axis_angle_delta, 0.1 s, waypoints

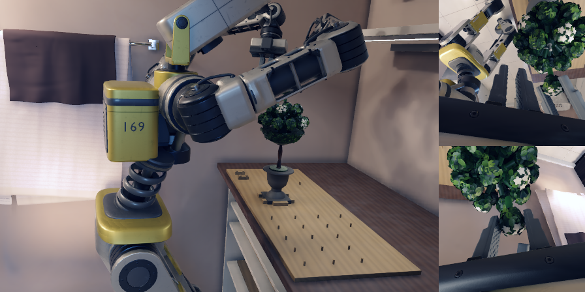R 405 113 1161, -22 53 -82, -93 -37 2, 33. L 365 191 1184, -23 -29 -93, 78 -63 0, 13. Base. Camera -163 -886 1255, 33 91 -25, 94 -33 6

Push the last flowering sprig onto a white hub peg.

right position: 0.9 1.6 -0.5; rotation: 0.41 -0.52 -0.75 0.5; gripper: 3.2
left position: 0.0 -0.1 0.0; rotation: -0.30 -0.34 -0.89 0.1; gripper: 1.4
base: 0.0 0.0 0.0
